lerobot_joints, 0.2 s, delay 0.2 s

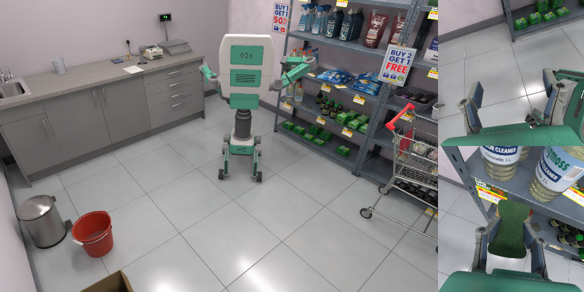R joints 141 58 41 114 65 71 90, 567 -465 888, 60 -39 -70, -55 -84 0, 39. L joints 96 24 31 129 -17 48 118, 379 87 565, 47 -57 -67, -77 -64 0, 102. Torso joints 103. Base. Camera -2407 -13 1955, 81 9 -57, 10 -99 0
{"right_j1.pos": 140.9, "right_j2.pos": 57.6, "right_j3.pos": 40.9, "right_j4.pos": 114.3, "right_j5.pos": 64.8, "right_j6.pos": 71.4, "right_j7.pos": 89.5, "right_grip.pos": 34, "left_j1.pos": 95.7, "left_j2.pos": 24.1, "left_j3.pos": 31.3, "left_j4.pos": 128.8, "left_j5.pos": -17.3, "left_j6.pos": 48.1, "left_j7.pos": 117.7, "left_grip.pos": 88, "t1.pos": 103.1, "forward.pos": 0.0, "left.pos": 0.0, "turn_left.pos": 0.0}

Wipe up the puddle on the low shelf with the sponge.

{"right_j1.pos": 136.8, "right_j2.pos": 64.3, "right_j3.pos": 34.7, "right_j4.pos": 122.5, "right_j5.pos": 52.2, "right_j6.pos": 72.8, "right_j7.pos": 100.7, "right_grip.pos": 32, "left_j1.pos": 95.7, "left_j2.pos": 24.1, "left_j3.pos": 31.3, "left_j4.pos": 128.8, "left_j5.pos": -17.3, "left_j6.pos": 48.1, "left_j7.pos": 117.7, "left_grip.pos": 88, "t1.pos": 103.1, "forward.pos": 0.0, "left.pos": 0.1, "turn_left.pos": 0.0}
